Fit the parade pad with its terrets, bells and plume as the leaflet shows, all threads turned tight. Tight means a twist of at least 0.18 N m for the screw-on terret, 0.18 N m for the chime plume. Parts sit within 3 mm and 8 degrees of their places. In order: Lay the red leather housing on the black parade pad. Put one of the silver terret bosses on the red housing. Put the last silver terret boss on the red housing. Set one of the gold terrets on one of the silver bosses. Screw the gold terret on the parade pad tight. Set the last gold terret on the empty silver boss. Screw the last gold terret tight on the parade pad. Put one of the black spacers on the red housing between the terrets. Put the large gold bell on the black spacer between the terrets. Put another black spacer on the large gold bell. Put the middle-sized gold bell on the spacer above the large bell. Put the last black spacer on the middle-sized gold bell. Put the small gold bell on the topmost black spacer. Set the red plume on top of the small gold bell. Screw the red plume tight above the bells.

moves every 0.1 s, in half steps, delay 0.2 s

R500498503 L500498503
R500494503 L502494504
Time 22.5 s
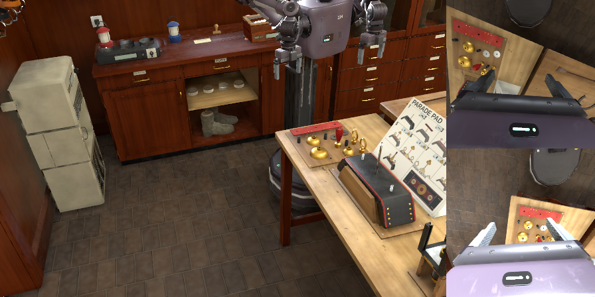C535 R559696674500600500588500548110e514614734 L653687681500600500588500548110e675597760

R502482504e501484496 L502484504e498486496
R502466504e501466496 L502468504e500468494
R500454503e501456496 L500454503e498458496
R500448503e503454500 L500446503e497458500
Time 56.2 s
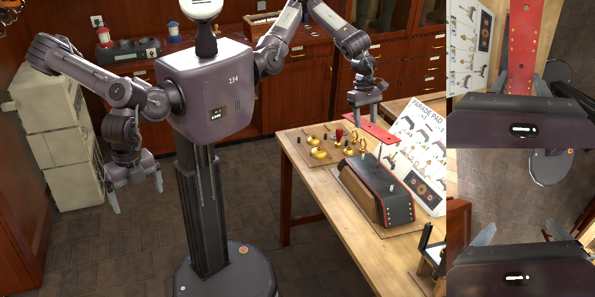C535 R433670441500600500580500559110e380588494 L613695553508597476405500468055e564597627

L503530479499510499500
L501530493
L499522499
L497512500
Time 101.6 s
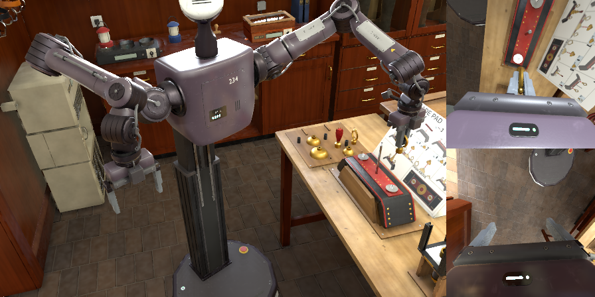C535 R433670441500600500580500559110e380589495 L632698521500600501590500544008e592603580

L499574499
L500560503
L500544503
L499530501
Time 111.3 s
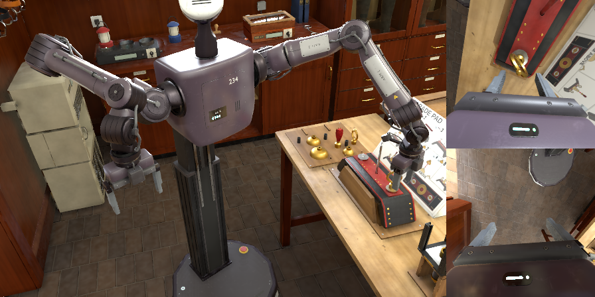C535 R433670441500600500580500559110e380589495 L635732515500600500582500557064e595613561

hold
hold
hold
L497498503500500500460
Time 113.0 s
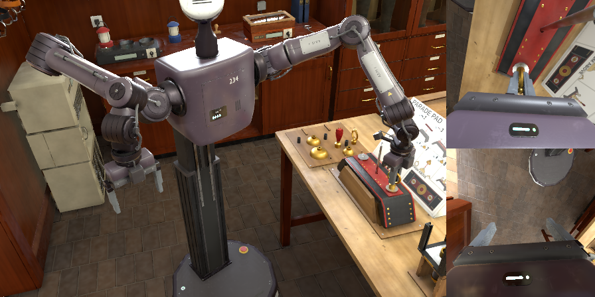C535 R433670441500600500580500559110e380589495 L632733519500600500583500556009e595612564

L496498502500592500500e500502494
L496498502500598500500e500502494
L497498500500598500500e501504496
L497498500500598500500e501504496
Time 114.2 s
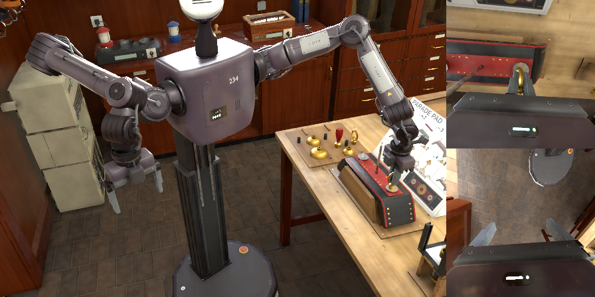C535 R433670441500600500580500559110e380588495 L631733519500600500512500401009e595611564

L497496500500600500500e500500494
L497496500500598500500e500500494
L497496500500596500500e500502497
L497496500500586500500e500502494
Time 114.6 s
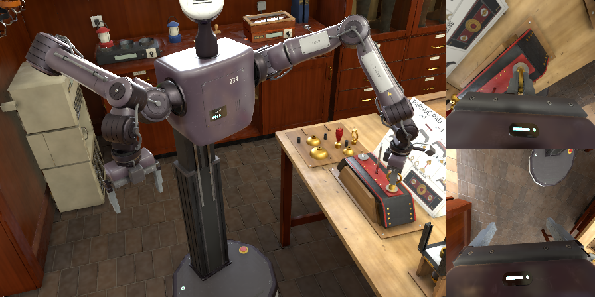C535 R433670441500600500580500559110e380588495 L631733519500600500440500420008e595611564

L497496500500572500500e500502494
L497496500500558500500
L497496500500544500500e500502497
L497496500500526500500
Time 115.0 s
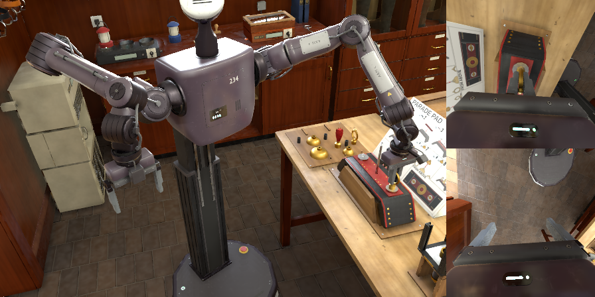C535 R433670441500600500580500559110e380588495 L632733519500600500404500472009e595611564

hold
L499498501500498500500
hold
hold
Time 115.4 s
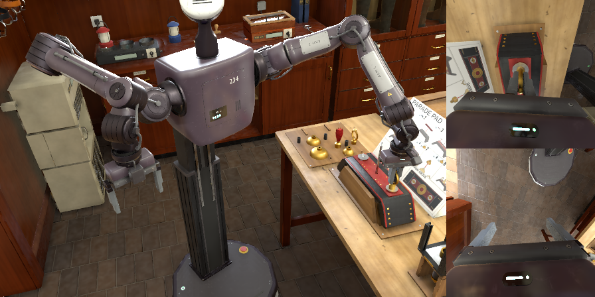C535 R433670441500600500580500559110e380589495 L632733519500600500400500491009e595611564

hold
hold
L499498501500500500521
hold
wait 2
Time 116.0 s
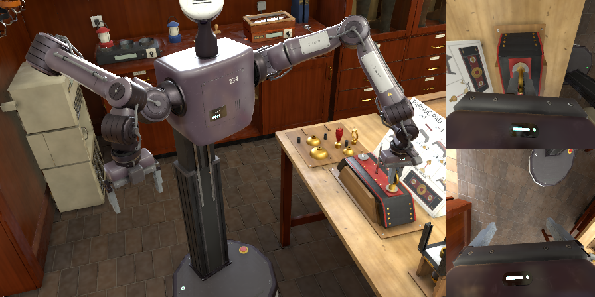C535 R433670441500600500580500559110e380589495 L632733519500600500401500489009e595611564

L497498503
hold
hold
hold
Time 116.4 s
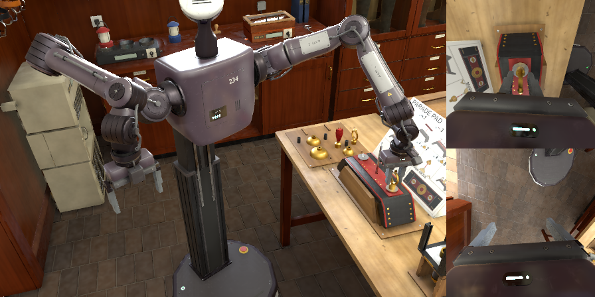C535 R433670441500600500580500559110e380589495 L631733519500600500401500490030e595611564

L499498501500500500470
hold
hold
hold
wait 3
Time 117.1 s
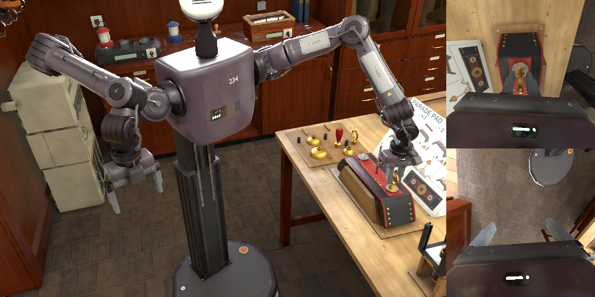C535 R433670441500600500580500559110e380589495 L631733519500600500401500490016e595611564

hold
L499500501500502500500
L499500501500506500500
L499500501500510500500
L499498501500498500500
L499498501500496500500
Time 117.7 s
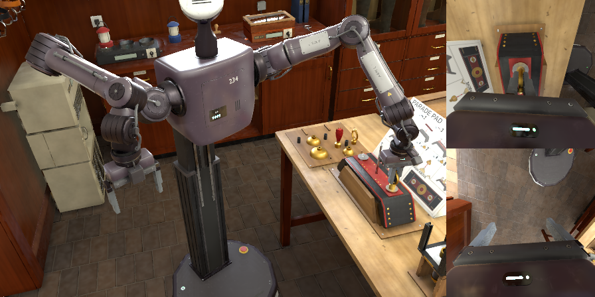C535 R433670441500600500580500559110e380589495 L632733519500600500400500490009e595611564

hold
hold
hold
L499498501500502500521
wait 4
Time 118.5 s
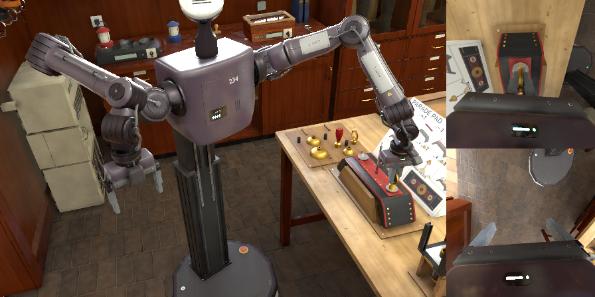C535 R433670441500600500580500559110e380589495 L632733519500600500401500489009e595611564

hold
hold
hold
L499494501
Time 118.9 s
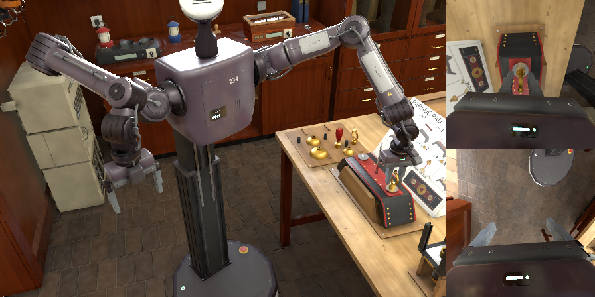C535 R433670441500600500580500559110e380589495 L632733519500600500400500490030e595611564

L499486501
L499470501
L497456503e497484519
L499438504500498500500e496480529
L499426507500496500490e490472529
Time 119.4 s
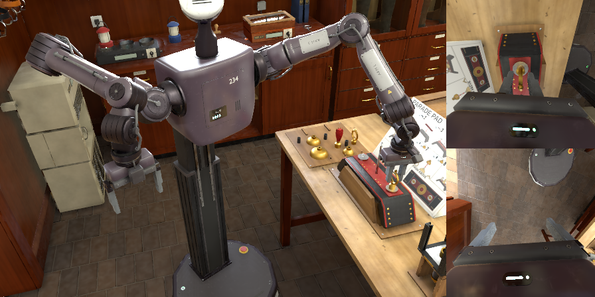C535 R433670441500600500580500559110e380589495 L632730519500600500400500490030e594609564

L498416514500490500500
L497414527500480500500
L499424540500468500500
L499442555501458501500
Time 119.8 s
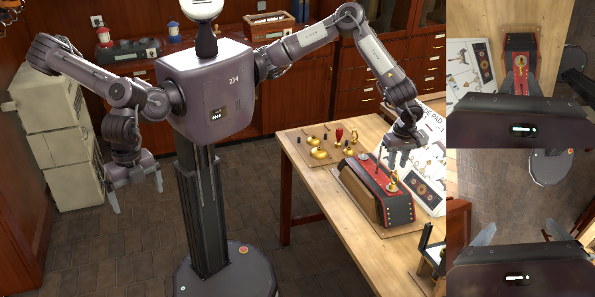C535 R433670441500600500580500559110e380589495 L632714521500600500401500486030e592603573

L499460569501446501500
L500478581500436500500
L501498589500430500500
L499510594500428500500
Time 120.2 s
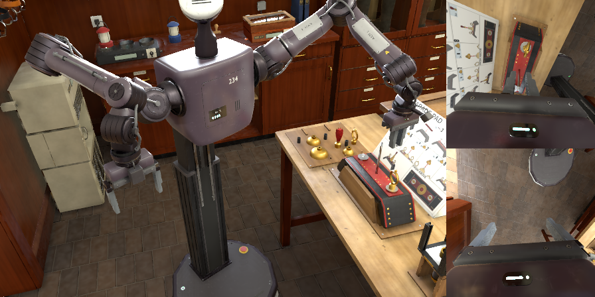C535 R433670441500600500580500559110e380589495 L632701532500600500410500456020e589598586

L499516594500428500500
L498518592503428500500
L498520592503426500500
L498518592500426500500
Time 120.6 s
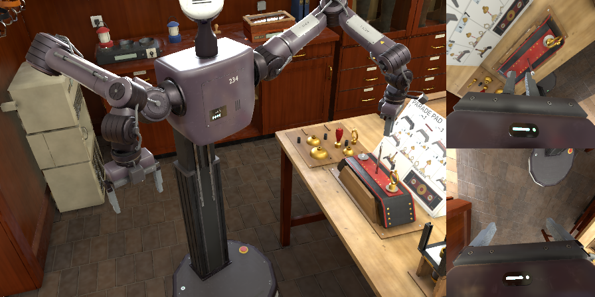C535 R433670441500600500580500559110e380588495 L632702552500600499447499415020e586605606

L498518592500428500500e468498544
L497518594503426500500
L497518594503426500500
L498518592501426499500
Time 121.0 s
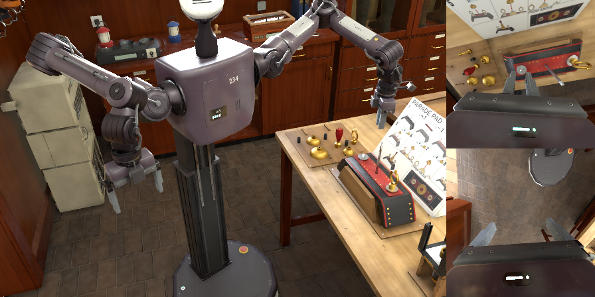C535 R433670441500600500580500559110e380588495 L632707572500600499501499400020e581609619

L499518594500426500500
L499518594500428500500
L498518592501428499500
L496520591501426499500
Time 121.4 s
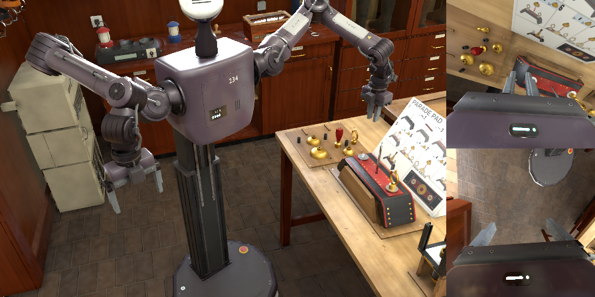C535 R433670441500600500580500559110e380588494 L632711592500600500555500417020e574607625

L498524592500426500500
L499530588500430500500
L497542581500436500500
L498552571501442499500
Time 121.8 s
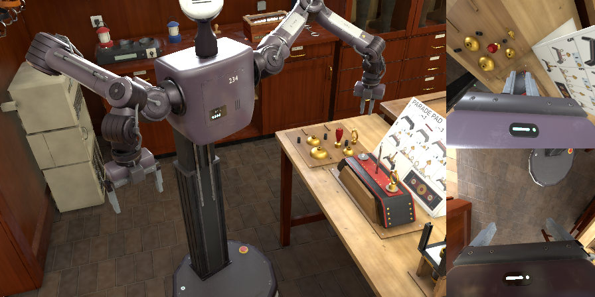C535 R433670441500600500580500559110e380588494 L632716613500600500591500459020e569608629

L499560558501452499500
L498566544500464500500
L497566530500476500500
L498562517501486499500
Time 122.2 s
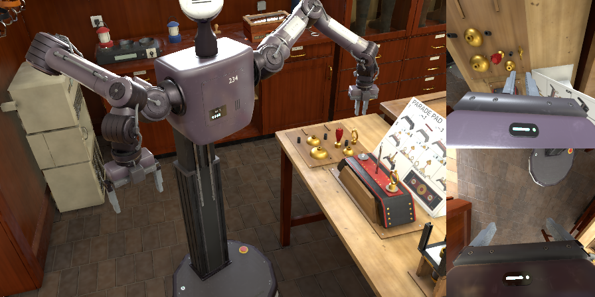C535 R433670441500600500580500559110e380588494 L632728629500600500600500503020e571614631

L498548509501494499500
L496534504
L496520502
L497512500
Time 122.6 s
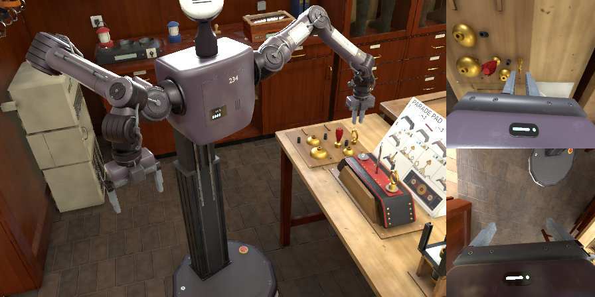C535 R433670441500600500580500559110e380588494 L633742633500600500599500516020e575621630

hold
hold
hold
hold
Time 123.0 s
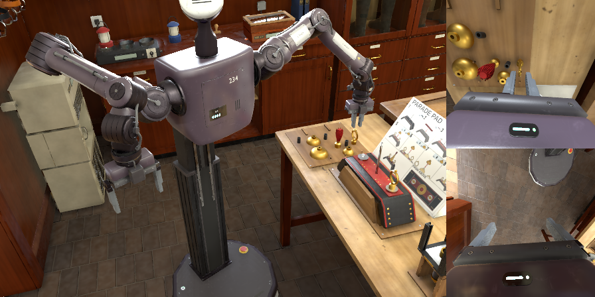C535 R433670441500600500580500559110e380588494 L632745634500600500599500516020e576623630

hold
L497502500500498500500
L496504499500494500500
L496508499500492500500
L496514499500492500500
L496526499500494500500
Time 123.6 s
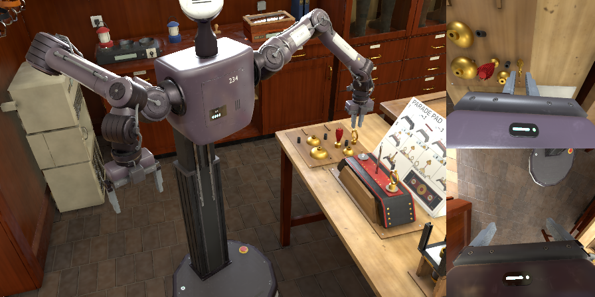C535 R433670441500600500580500559110e380588494 L632746633500600500598500519020e577624629

L496536502500496500500
L497544503
L499546501
L497540500
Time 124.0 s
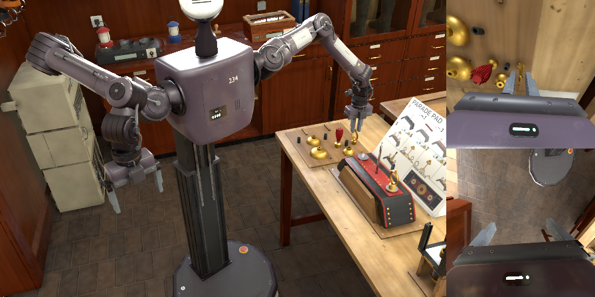C535 R433670441500600500580500559110e380588494 L632753633499600500597501523020e579627628

L497530500
L497520500
L497510500
hold
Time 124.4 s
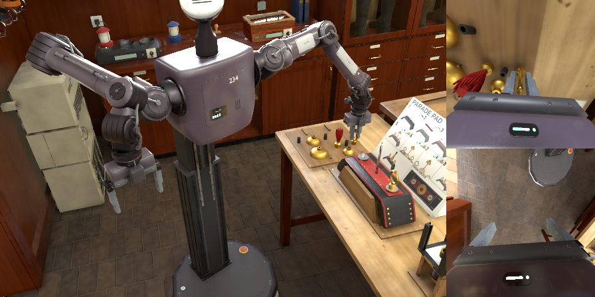C535 R433670441500600500580500559110e380588494 L632762633499600500597501522020e583633625

L499500501
L497500500500500497480
L497498500
L497496500500500500500
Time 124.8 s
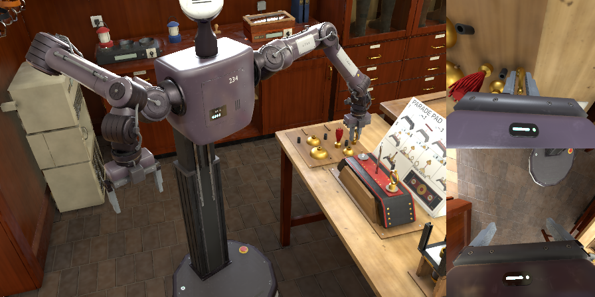C535 R433670441500600500580500559110e380588494 L632763633500600500597500523020e583634624

hold
hold
hold
L499500501
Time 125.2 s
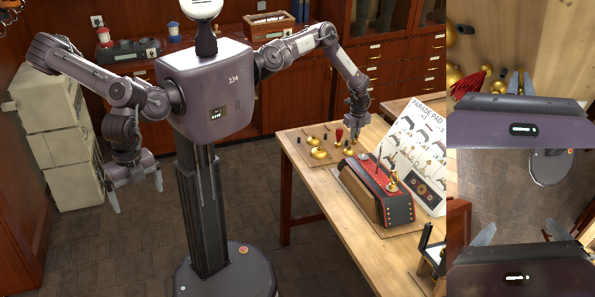C535 R433670441500600500580500559110e380588494 L632763633500600500597500523009e583634624

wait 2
L499494501
L499488501
L497476500
L496462499
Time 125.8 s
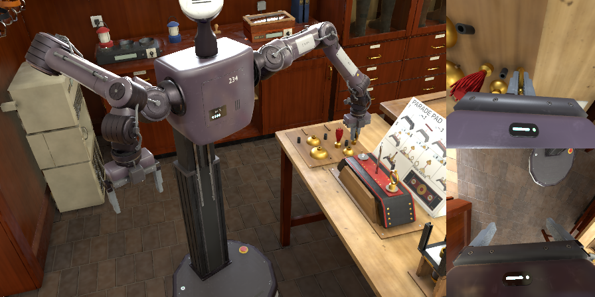C535 R433670441500600500580500559110e380588494 L632763633500600500597500522008e583634625

L495446493500498500500
L495436488
L494428476500498500500e469464523
L492426464500496500500
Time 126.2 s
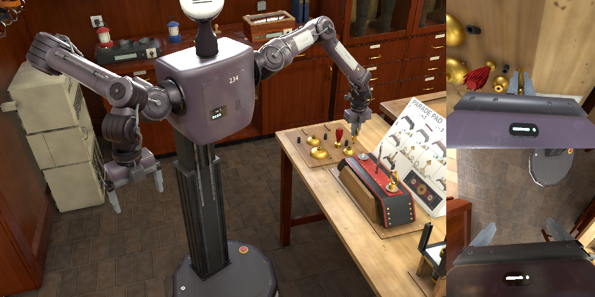C535 R433670441500600500580500559110e380588494 L632755633500600500597500523008e580628627

L490428451500494500500
L487432440499494501500
L486440426499492501500
L484450416500492500500
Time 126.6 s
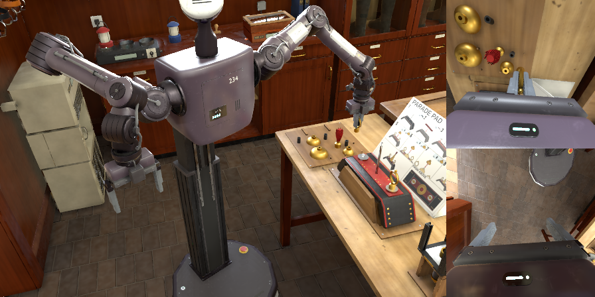C535 R433670441500600500580500559110e380588494 L631739625501600500597499526008e573620632

L483456412500492500500
L482460409500492500500
L482462409500490500500
L482464409499490501500
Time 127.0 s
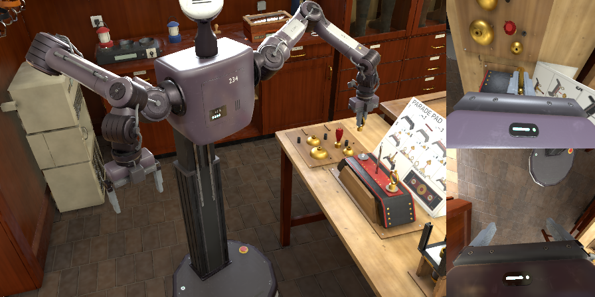C535 R433670441500600500580500559110e380588494 L628728607500600500595500532008e570617633

L484464407499490501500
L482468409500492500500
L483478417500492500500
L486492429499492499500
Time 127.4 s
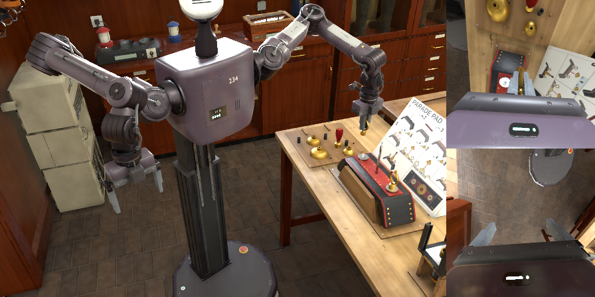C535 R433670441500600500580500559110e380588494 L624720586500600500592500539008e574620631

L488504441499494499500
L491512457500496500500
L493520475
L495522488
